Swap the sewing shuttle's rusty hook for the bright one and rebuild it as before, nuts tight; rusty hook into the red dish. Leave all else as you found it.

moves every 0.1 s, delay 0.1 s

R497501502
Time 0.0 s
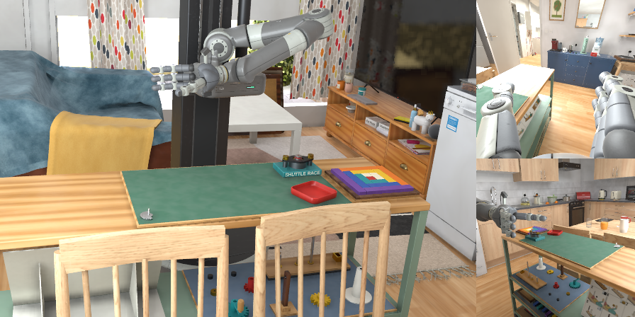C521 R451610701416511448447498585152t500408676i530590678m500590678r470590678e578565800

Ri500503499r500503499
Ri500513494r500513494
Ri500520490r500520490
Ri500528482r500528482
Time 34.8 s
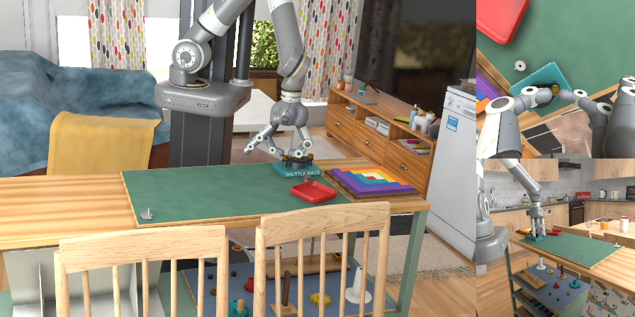C521 R545650659500600500401500517010t500481658i530617664m500515660r470618663e513516733

R499500499500447499500i500495504r500497502
R499500499500447499500i500497502r500496503
R499500500500447500500i500499500r500494504
R500500500500447500500r500495503
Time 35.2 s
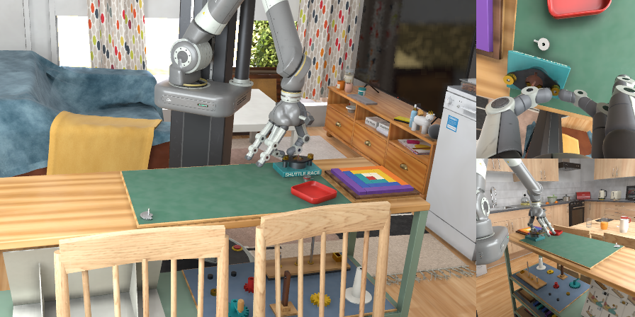C521 R545649659500600500415500448010t500482658i530613667m500515660r470613666e505513726

R500500500500447500500
R500500500500447499500r500498501
R500500500500447499500
R499500501500447500500e508511484
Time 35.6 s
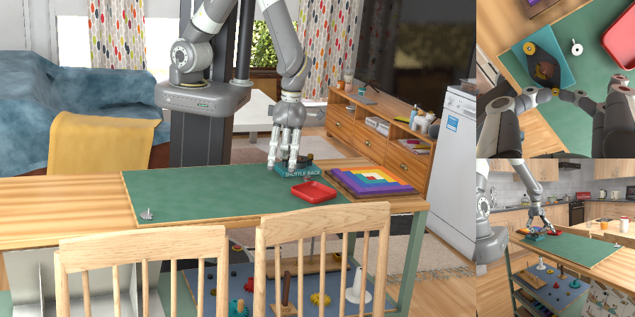C521 R545649659500600500490500400010t500482658i530608670m500515660r470607670e499511721

R499500501500447500500
R499500501500447500500
R499500501500447500500
R499500501500447500500
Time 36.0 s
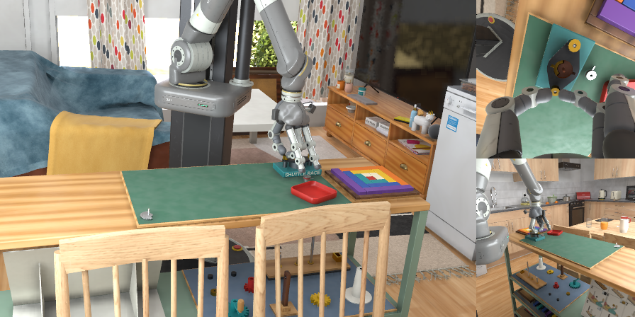C521 R546649659500600500558500419010t500482658i530608670m500515660r470607670e494511717

R499500501500447500500
R499500501501447500500
R499500501501447500500
R499500502500447500500e507512482
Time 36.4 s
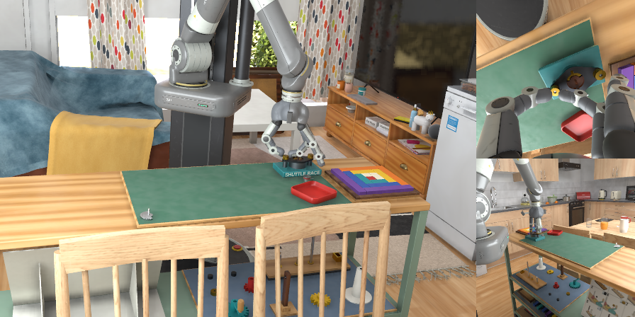C521 R546649659500600500600500498010t500482658i530608670m500515660r470607670e489511712

R498500502500447499500
R498500501500447500500
R498501501500447500500
R498500501500447500500
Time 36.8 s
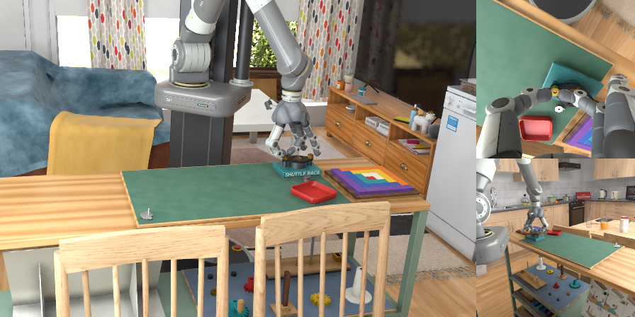C521 R546649659500600500570500572010t500481658i530608670m500515660r470607670e484511709

R498500501500446500500e506514479
R498500501500447500500
R498500501500451500500
R498500501501469500500
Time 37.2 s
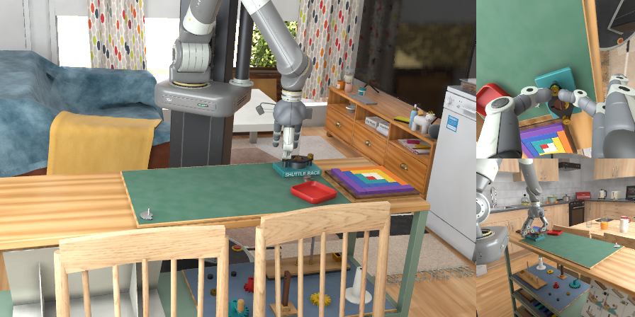C521 R546649659500600499505501600010t500481658i530608670m500515660r470607670e480512704

hold
R499500501500499499500
hold
hold
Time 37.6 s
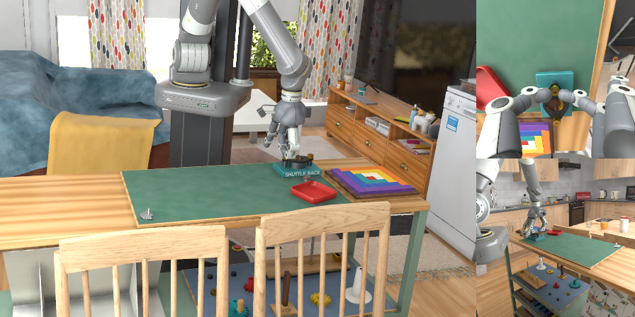C521 R545649659500600500477500597010t500481658i530608670m500515660r470607670e478513703

hold
hold
R499500501500501500500t500501499i500503498m500498499
R499500501500505500500t500501500i500501500m500499500
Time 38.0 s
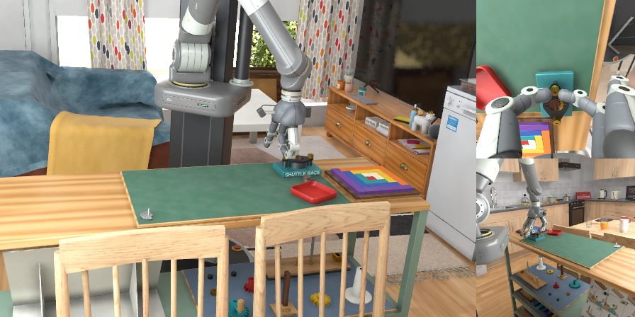C521 R545649659500600500478500598010t500481658i530608670m500515660r470607670e478513703

R499500501500523500500t500498500m500502500
R499500500500543500500t500497500m500503500
R499500500500552500500i500499500
R499500501500553499500t500499500i500506496m500502500r500507496e528509500
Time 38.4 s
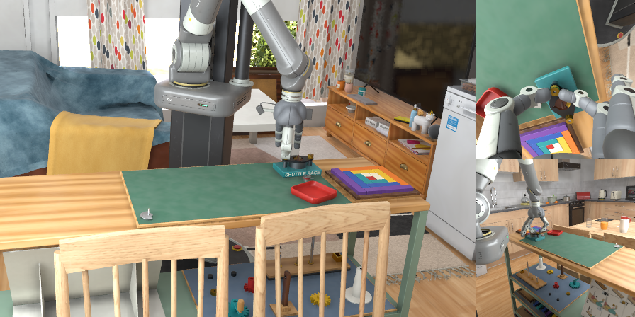C521 R546649659500600500513500599012t500480658i530608670m500516660r470607670e480512704

R499500501500553499500i500512492r500512492
R499500501500553500500i500514490m500501500r500513490
R498500500500553500500i500508494r500509492
R498500500500552500500i500506495r500507494
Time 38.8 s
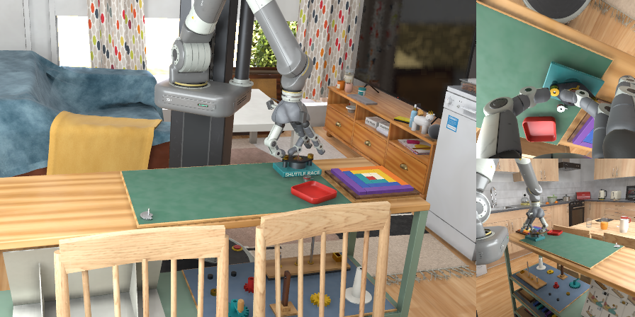C521 R546649659500600500587500549015t500479658i530619662m500518660r470618663e485511709

R498500500500552500500i500504496r500505496
R499500500500553500500
R499500500500553499500i500503497r500501499e529511501
R498500501500552499500i500503497
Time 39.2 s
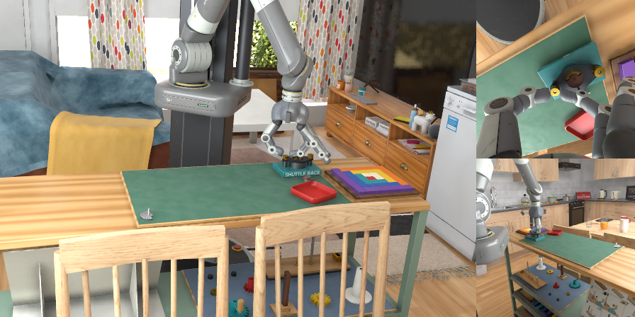C521 R546649659500600500598500480016t500479658i530621660m500518660r470624658e490511713

R498500501500552500500i500503497
R498501500500553500500i500503497
R498501500500553500500i500503497
R498500501500553500500i500503497
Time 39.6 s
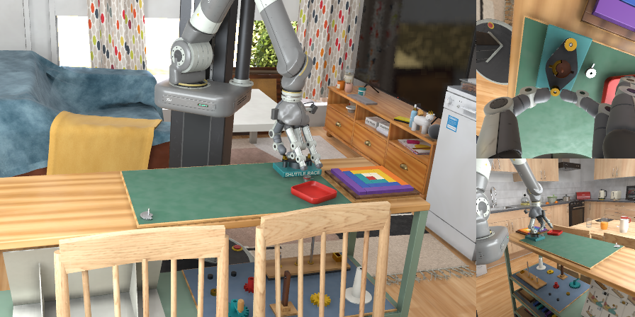C521 R546649659500600500543500410016t500479658i530619662m500518660r470624657e495511717

R498500501500552500500i500503497
R498501500500552500500i500506494
R498501500500553500500e532515505
R499501501500553500500
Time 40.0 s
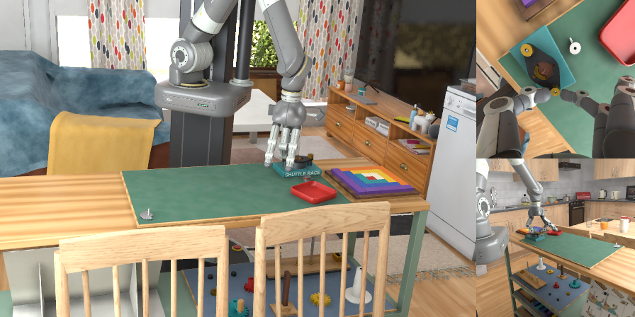C521 R545649659500600500474500403016t500479658i530617663m500518660r470624657e499511721

R499500501500553500500
R498500500499553500500
R498500501499553500500
R498500502500552500500
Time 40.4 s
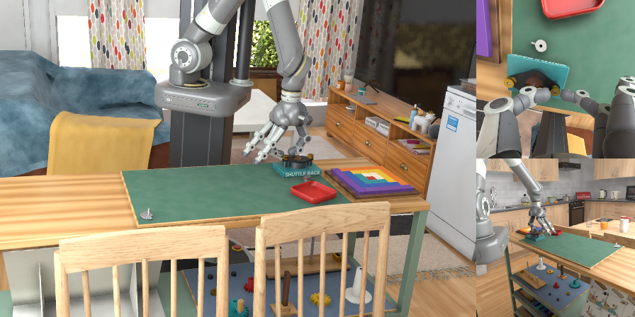C521 R545649659500600500407500463016t500479658i530619662m500518660r470624657e505513727

R499500501500552500500
R499501500500553500500e537523510
R499501500500553500500
R499500501500549500500t500505500m500495500
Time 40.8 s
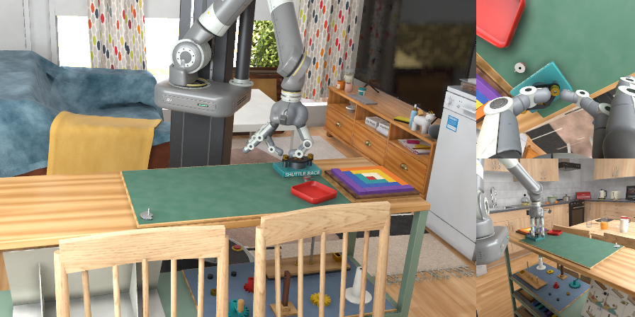C521 R545649659500600501409500542016t500479658i530619662m500518660r470624657e512516732

R498500501499530500500
R498500500499511500500t500505500m500495500
Rt500500499m500495499
R498501500500497500500t500501498i500505496m500497498r500499501
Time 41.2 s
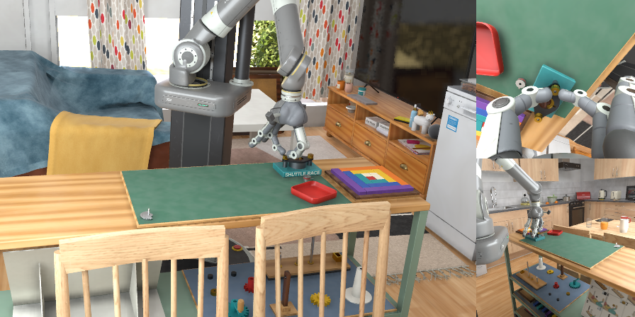C521 R546649659500600500432500573010t500482659i530619662m500515661r470624657e517518737

R498501500500477500500t500502497i500501499m500495497r500494505
R498500500500456500500t500503498i500498501m500496498r500493506
R498500499500448500500i500496503r500492506
R499500499500447500500i500497502r500492506
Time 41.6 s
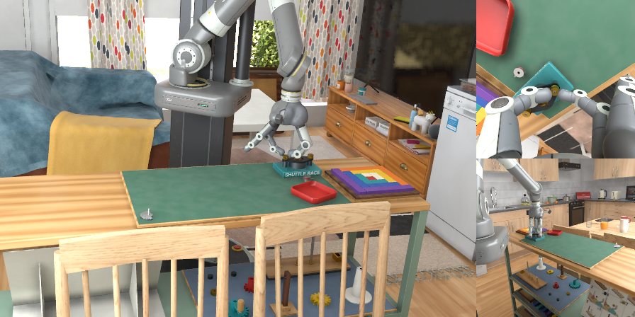C521 R545649659500600500411500546010t500481658i530618663m500514660r470620661e514516734

R499500499500447500500r500492506
R499500500500447499500i500502499m500496498r500492505
R499500500500447499500r500492505
R499500500500447500500
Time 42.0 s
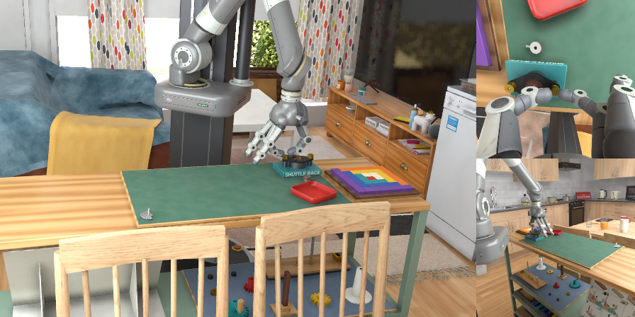C521 R545649659500600500406500466010t500482658i530610669m500515660r470611668e506513727

R499500500500447500500
R500500500500447499500e506510484
R500500500500447499500
R500500501500447500500
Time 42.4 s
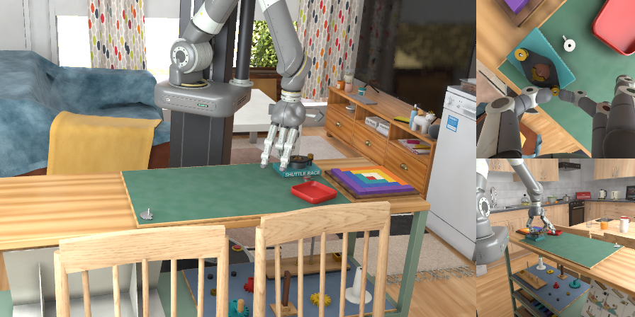C521 R545649659500600500470500405010t500482658i530614666m500515660r470606671e500512722

R499500501500447500500t500502499i500499501
R499500501500447500500
R499500501500447500500
R499500501500447500500
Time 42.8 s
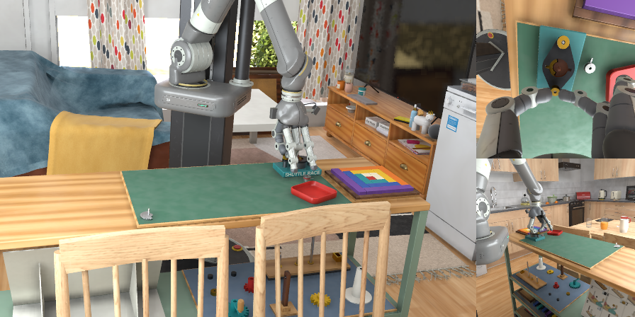C521 R546649658500600500541500409010t500482658i530614666m500515660r470606671e495511718

R499500501500447500500
R499500501500447500500
R499500501501447500500e507512481
R499501502501447500500
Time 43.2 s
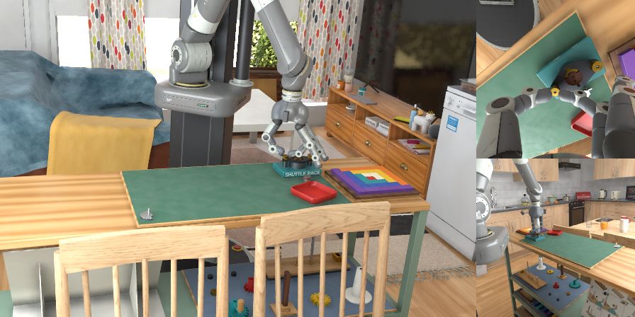C521 R546649659500600499597500477010t500482658i530613667m500515660r470606671e490511714

R498501502500447500500
R498500501500447499500
R498500501500446500500
R498501501500447500500
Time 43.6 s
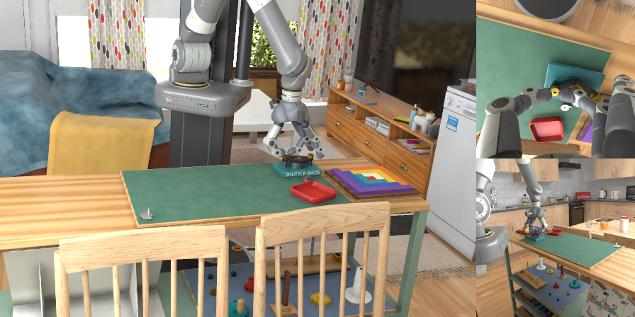C521 R546649659500600500583500556010t500481658i530613667m500515660r470606671e485511710

R498501501500447500500e507514479
R498500501500447500500
R498500501500447500500
R498500501501451500500
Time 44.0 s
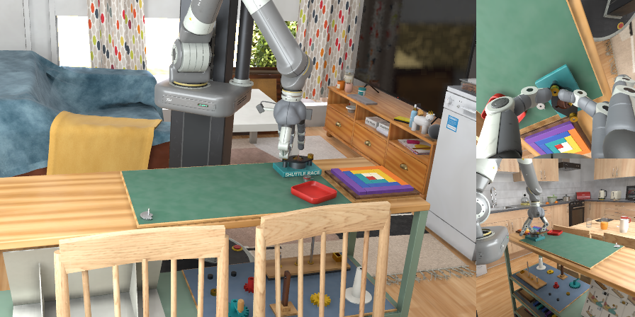C521 R546649659500600499515501599010t500481658i530613667m500515660r470606671e481512706

R498500501501470500500
R498500501500490499500
hold
hold
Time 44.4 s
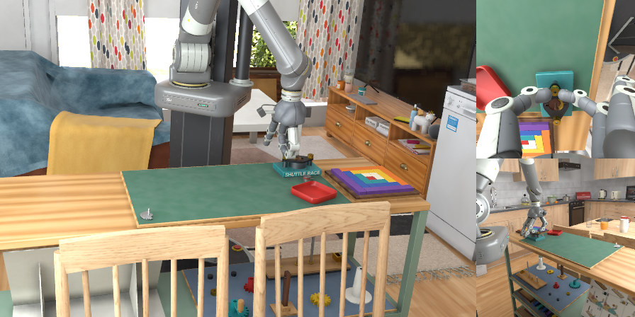C521 R545649659500600500478500597010t500481658i530613667m500514660r470606671e478512703

Rt500502499m500497498
R499500500500505500500t500501500m500499500
R499501500500524500500t500499500m500501500
R499500501500543500500t500497500m500502500
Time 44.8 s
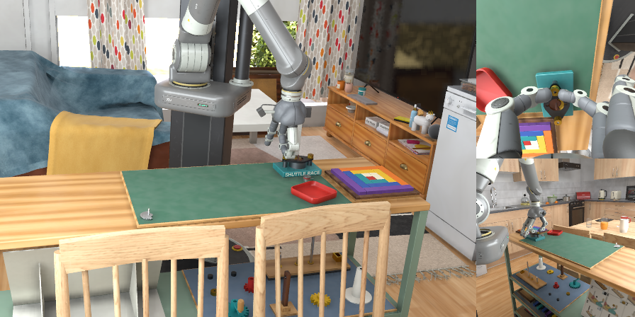C521 R545649659500600500481500598010t500481658i530613667m500515660r470606671e478512703

R500500501500551500500m500503500e529509499
R499500500500553500500t500498500m500503500r500501499
R499500500500553499500i500506495r500510494
R499500500500553499500t500501500r500513491
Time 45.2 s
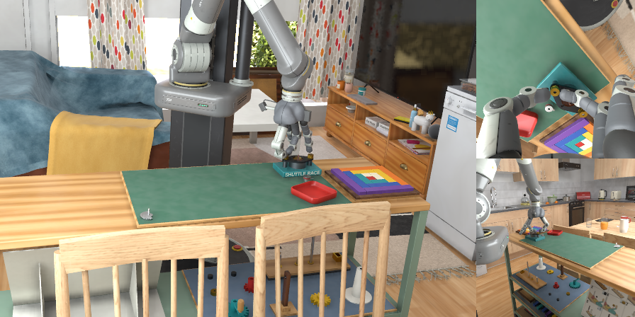C521 R546649659500600500560500580015t500479658i530613667m500518660r470606670e483511707

R499500501500553500500r500513491
R499500501500552500500i500505496r500510492
R498500501500552500500r500507494
R498500500500553500500i500505496e529511500
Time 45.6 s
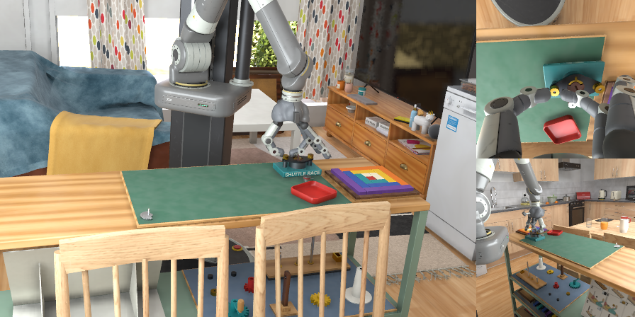C521 R546649659500600500598500521015t500480658i530615665m500518660r470620661e487511711

R498500500500553500500i500505496r500503498
R499500500500553499500i500505496
R498500500500553499500i500505496
R498500500500552500500i500505495
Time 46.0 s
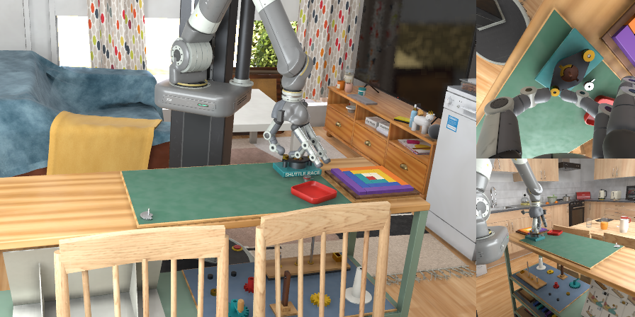C521 R546649659500600500582500443015t500480658i530620661m500518660r470625657e492510715

R498501501500552500500
R498501501500553500500e530513503
R498500501500553500500
R499500501500552500500
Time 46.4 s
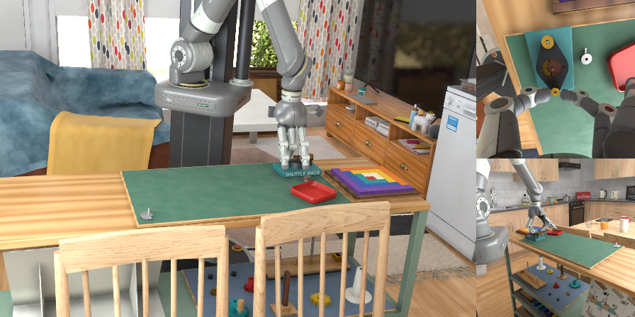C521 R545649659500600500504500400015t500480658i530624657m500518660r470625657e497511719

R498501500500553500500
R498501500500553500500
R498500501500552500500e532516507
R498500501499553500500
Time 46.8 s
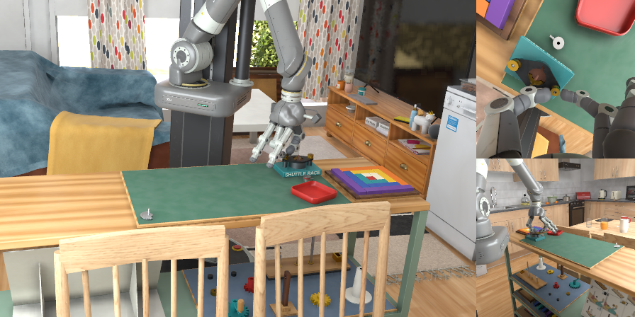C521 R545649659500600501430500429015t500480658i530625657m500518660r470625657e502512724

R499501501499553500500
R499501501500552500500
R498500501500552500500
R498500501500553500500
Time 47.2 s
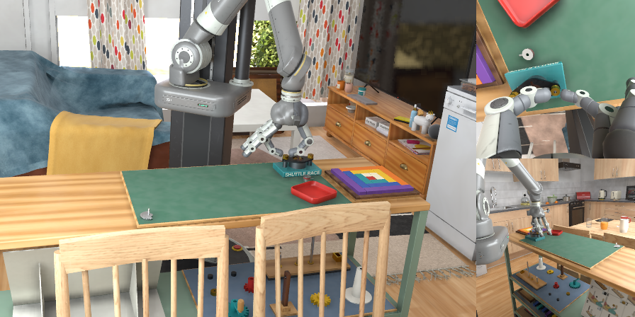C521 R545649659500600500400500502015t500480658i530625657m500518660r470625657e508514729

R499500501500553500500
R499500500500549500500t500504500m500495500
R499500500499531500500t500505500
R499500500499511500500m500495500
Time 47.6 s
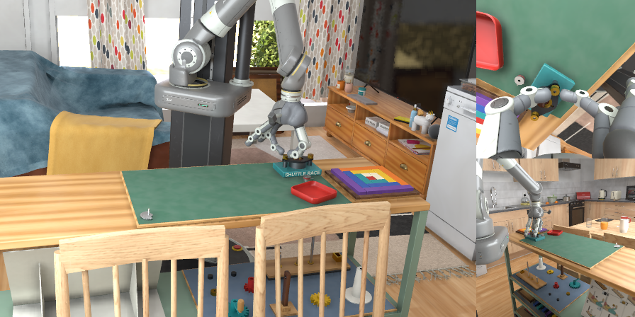C521 R545649659500600501425500566014t500480658i530625657m500518660r470625657e515517735

R498500500500502500500t500499499
R498501500500496500500t500501498i500498502m500496498r500498502
R498501500500477500500t500502498i500495505m500495497r500495505
R498500500500457500500i500493506r500493506
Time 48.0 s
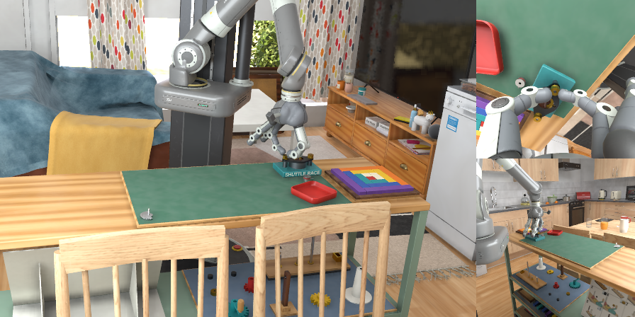C521 R545649659500600500427500568010t500481658i530624657m500515660r470624658e516518736

R498500499500448500500i500493506m500496498r500493506e502506483
R498500499500447500500i500492506r500494505
R499500499500447500500i500492506r500495504
R499500499500447499500
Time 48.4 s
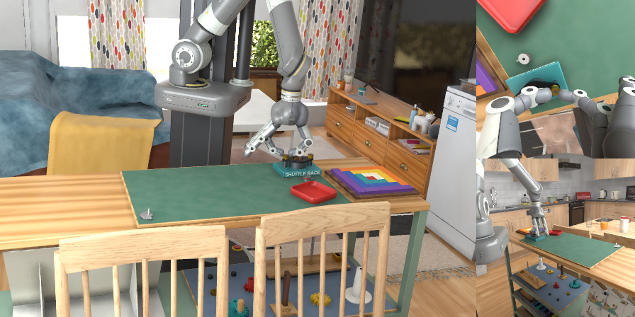C521 R545649659500600500400500497010t500481658i530616664m500515661r470617664e510515731

R499500500500446499500i500494504
R499500500500447500500
R499500500500447500500i500497502
R499500500500447499500i500497502
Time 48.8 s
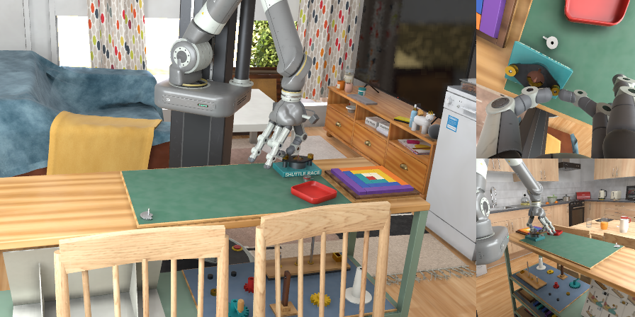C521 R545649659500600500427500432010t500482658i530609669m500515661r470614666e503512725

R500500500500447499500
R500500500500447500500
R500500501500447500500e508511484
R499500501500447500500
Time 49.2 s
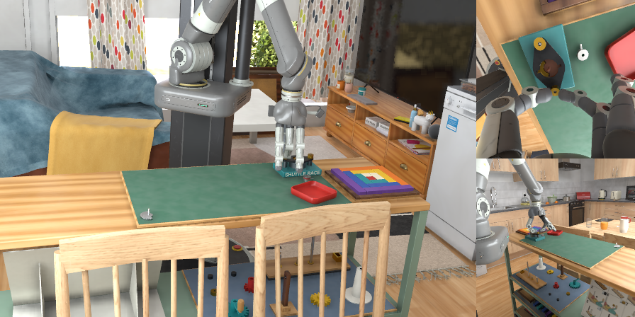C521 R545649658500600500511500401010t500482658i530607670m500515661r470614666e497511720

R499500501500447500500
R499501501500447500500
R499500501500447500500
R499500501501447500500
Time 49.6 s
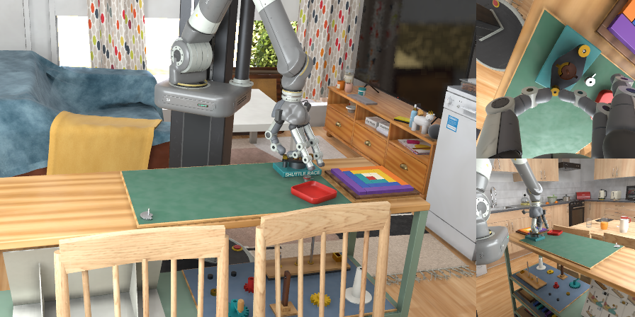C521 R546649659500600499580500440010t500482658i530607671m500515661r470614666e492511716

R499500502501447500500
R499500502500447499500e507511482
R498501502500447499500
R498501501500447500500
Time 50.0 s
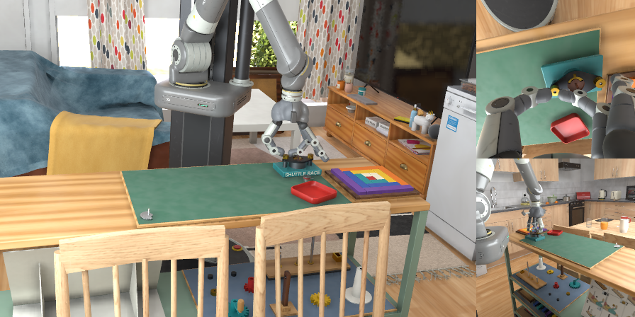C521 R546649659500600500600500508010t500481658i530607671m500515660r470614666e488511712

R498501501500447500500
R498501501500447500500
R498501501500447500500
R498500501500447500500
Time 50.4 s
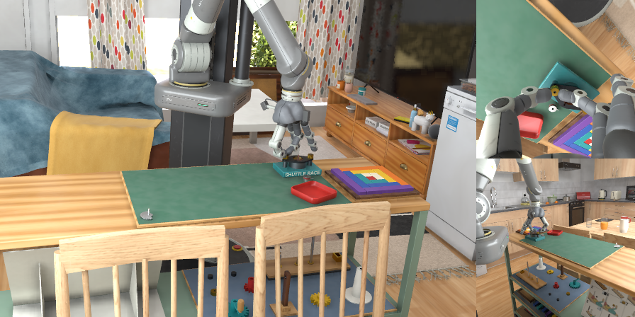C521 R546649659500600500562500578010t500481658i530607671m500515660r470614666e483511707

R498500501500447500500e506515479
R498501500500450500500
R498501500500469500500
hold
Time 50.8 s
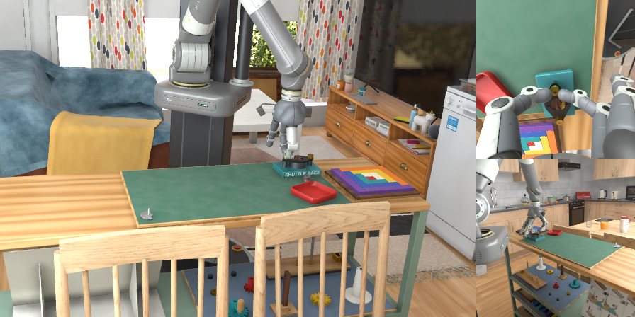C521 R545649659500600500481500598010t500481658i530607671m500515660r470614666e478512703

hold
hold
Rt500501499m500498499
R499500501500505499500t500499500m500499500
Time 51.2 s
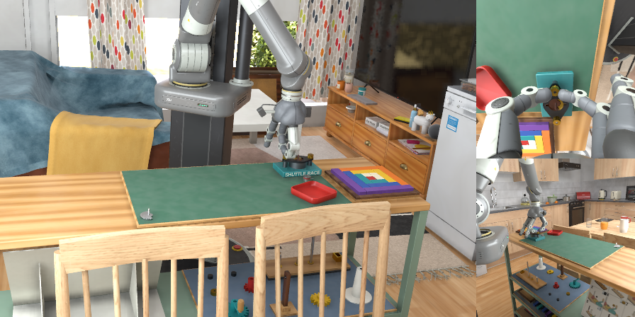C521 R545649659500600500478500598010t500481658i530607671m500515660r470614666e478512703

R499500501500524499500t500498500m500502500
R499500500501543500500t500497500m500503500
R500500500501552500500t500498500
R499500501500553500500t500499500i500509494m500503500r500505496
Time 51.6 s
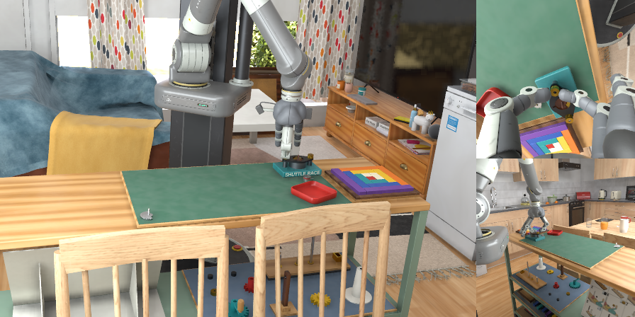C521 R545649659500600500513500599013t500480658i530607671m500516660r470614666e480512704

R498500501500553500500i500513491r500508494e529509501
R499500501500553500500t500501500i500513490m500501500
R500500500500553500500i500510492r500506494
R499500500500553500500
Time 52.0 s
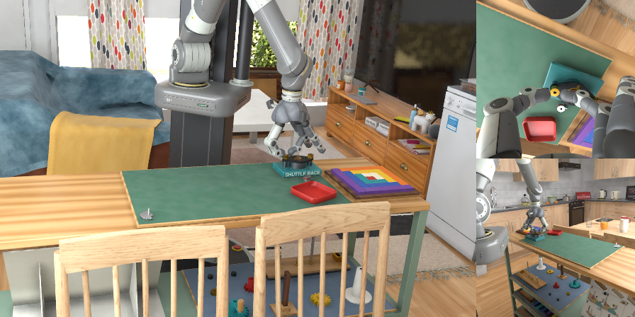C521 R546649659500600500587500549016t500479658i530619662m500518660r470620661e485511709

R498500500500552500500r500505496
R498500500500552500500i500504496r500503497
R499500500500553500500r500503497
R498500501500553500500r500505496
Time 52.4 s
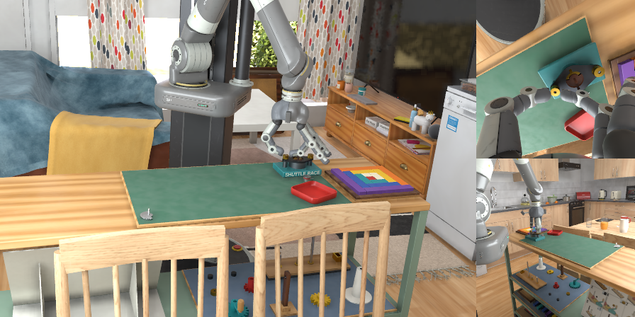C521 R546649659500600500596500470015t500480658i530623659m500518660r470620661e489511713

R498500501500552500500i500504496r500505496
R498501500500553500500r500508493e530512502
R498501500499553500500r500504496
R499500501499552500500
